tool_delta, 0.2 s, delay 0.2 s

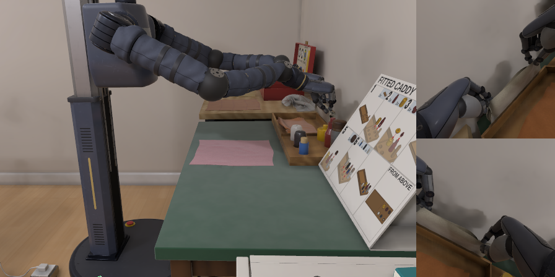R 416 294 1277, 37 92 9, 93 -37 -9, 0, tips 13 39 123, 17 52 124, 7 45 63, -10 43 56, -22 42 51. L 438 298 1457, 29 92 -26, -85 38 38, 0, tips 18 -55 120, 28 -58 127, 5 -40 119, -10 -44 55, -22 -42 50. Base. Camera 1150, -1 29 96, 100 3 0

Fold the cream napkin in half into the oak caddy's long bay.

R500471502506501501500t505526488i504476487m500500501r500500500l500500500 L510530501495500498500t498498499i494515495m500496501r500501501l500500500 B500500500
